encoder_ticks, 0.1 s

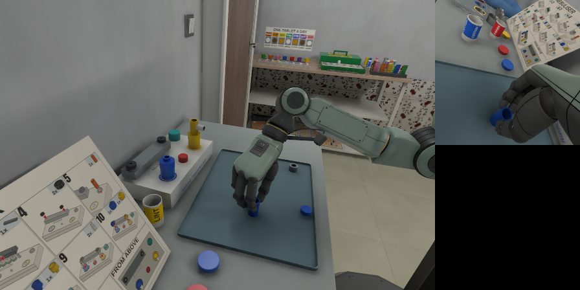R joints 8 4 106 30 -87 -52, 540 54 850, 0 0 -100, 65 76 0, 21, tips 20 33 149, 31 73 151, 8 73 150, -13 48 80. Torso joints 691. Base. Camera 581 572 1291, 10 -87 -49, -99 -13 4
2133,2090,3252,2391,1053,1453,21,20,33,149,31,73,151,8,73,150,-13,48,80,691,0,0,2048

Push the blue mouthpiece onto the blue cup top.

2133,2089,3251,2391,1053,1453,5,21,43,147,30,71,150,8,68,148,-13,48,77,691,0,0,2048
